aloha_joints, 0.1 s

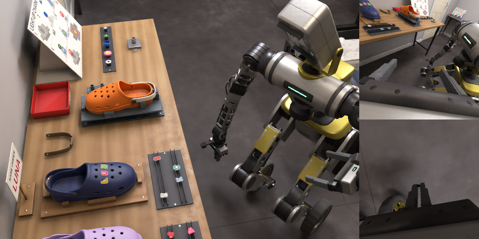R joints -20 27 -27 43 -134 18 5, 50 -374 205, 0 0 -100, -25 -97 0, 9. L joints 17 58 18 119 -50 92 -37, 318 227 922, 3 -90 -43, -100 -5 5, 110. Torso joints 197. Base. Camera 1101 458 1830, -48 -52 -71, -73 69 -1
[0.302, 1.012, 0.307, 2.079, -0.867, 1.608, -0.648, 1.00, -0.341, 0.469, -0.476, 0.757, -2.342, 0.323, 0.095, 0.08, 0.197, 0.000, 0.000, 0.000]

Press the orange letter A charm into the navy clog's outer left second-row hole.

[0.287, 1.005, 0.313, 2.082, -0.874, 1.609, -0.656, 1.00, -0.319, 0.461, -0.499, 0.716, -2.297, 0.304, 0.060, 0.06, 0.222, 0.000, 0.000, 0.000]
